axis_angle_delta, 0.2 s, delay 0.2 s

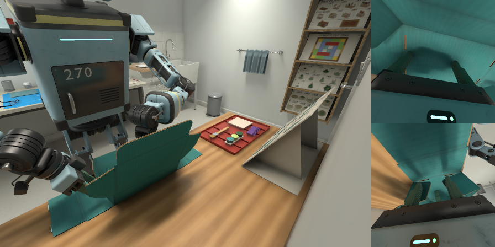R 406 -167 48, 3 50 -87, -100 7 1, 57. L 425 18 15, 1 0 -100, -9 -100 0, 99. Base. Camera 854 -231 442, -63 63 -45, 71 71 1

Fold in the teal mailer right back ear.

right position: -0.4 4.8 -1.0; rotation: -1.00 0.04 0.05 5.9; gripper: 7.2
left position: -0.2 0.3 -1.4; rotation: 0.63 0.43 -0.64 0.8; gripper: 10.0
base: 0.0 0.0 0.0
